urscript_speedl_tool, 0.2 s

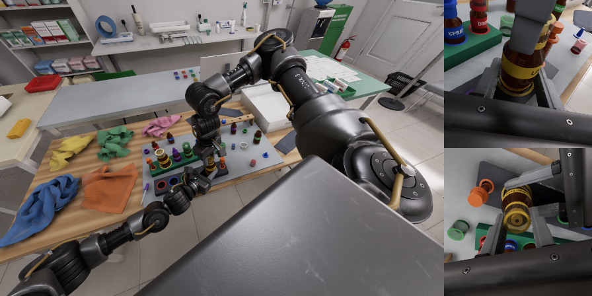R -55 523 358, -2 100 -1, -61 -2 -79, 33. L -54 584 351, 49 31 81, 85 0 -52, 46. Base. Head -36 51. Camera 636, 0 78 63, 100 0 0

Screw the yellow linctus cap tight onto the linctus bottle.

speedl(in_tool([-0.002, 0.001, 0.000, 0.00, 0.01, 0.02]), a=5) # right
rq_move(144) # right
speedl(in_tool([0.000, 0.000, 0.000, 0.00, 0.00, 0.00]), a=5) # left
rq_move(175) # left
set_base([0.000, 0.000, 0.00])
set_head([0.00, 0.00])
